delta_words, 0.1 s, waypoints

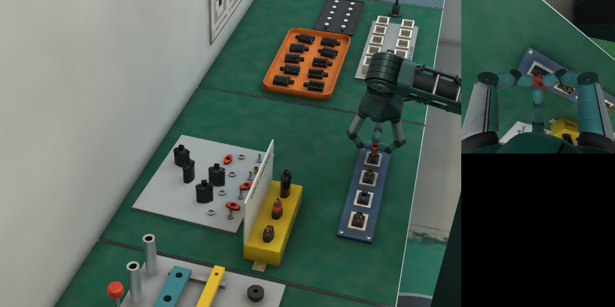R 317 934 1220, 0 100 -1, -29 -1 -96, 18, tips 0 -17 136, 15 9 137, -14 8 137. Base. Camera 979, 0 62 79, 100 0 0

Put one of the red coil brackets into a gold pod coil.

R right 1 down 5 near 1 tipaway 1 cw 1 close 15t500501499i496498498m504498498 B500500500
